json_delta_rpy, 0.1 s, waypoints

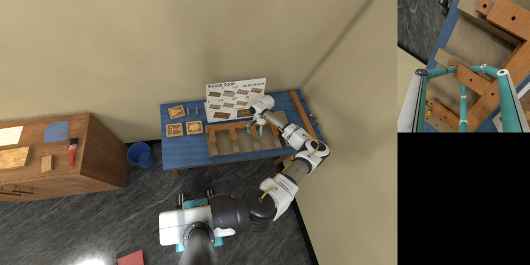R 486 -473 64, -24 -1 -97, 97 -1 -24, 38, tips 0 -26 199, 22 12 199, -22 12 199. Base. Camera 39 -19 1156, 43 -5 -90, -13 -99 -1

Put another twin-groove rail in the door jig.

{"arm": {"position": {"x": 8.2, "y": 0.9, "z": 2.0}, "rotation": {"roll": 0.3, "pitch": 0.1, "yaw": -0.5}, "grip": 0.23, "thumb": {"thumb_x": 0.0, "thumb_y": -0.1, "thumb_z": 0.0}, "index": {"index_x": 0.5, "index_y": 1.0, "index_z": 0.0}, "middle": {"middle_x": -0.5, "middle_y": 1.0, "middle_z": 0.0}}, "base": {"forward": 0.0, "left": 0.2, "turn_left": 0.0}}
